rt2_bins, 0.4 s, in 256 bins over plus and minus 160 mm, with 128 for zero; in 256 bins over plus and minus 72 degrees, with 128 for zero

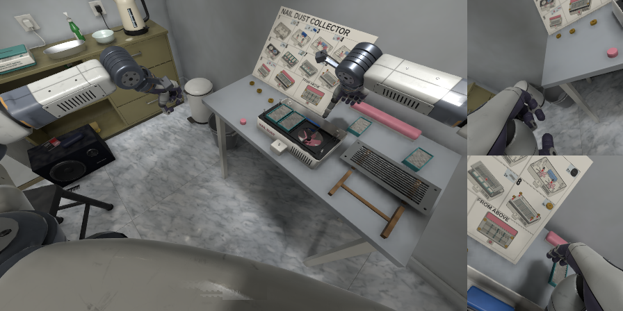R 696 -204 111, 3 3 -100, 82 -58 1, 96, tips 15 -16 121, 21 109 122, 4 110 124, -12 111 120, -28 107 101. L 557 342 103, 0 0 -100, -99 13 0, 11, tips 17 -29 106, 18 -66 108, 7 -43 74, -10 -40 66, -21 -40 59. Base. Head 14 54. Camera 120 18 522, 56 14 -81, 25 -97 0

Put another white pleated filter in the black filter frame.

0 153 61 128 128 127 127 0 128 128 128 128 128 128 128 128 128 128 128 128 128 127 128 128 128 128 128 128 128 226 128 128 128 128 128 128 128 128 128 128 128 128 128 128 128 128 128 128 128 128
